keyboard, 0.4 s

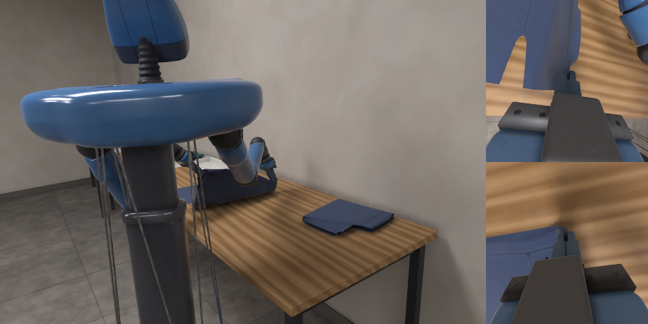R 134 544 1751, 35 92 20, 51 -1 -86, 6. L -219 425 1525, 63 74 24, 51 -16 -84, 4. Base. Camera 628, -1 24 97, 100 5 0

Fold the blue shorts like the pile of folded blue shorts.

R> a3 r7 w7 i1 L> a11 r24 w24 i1 q1 l4 x4
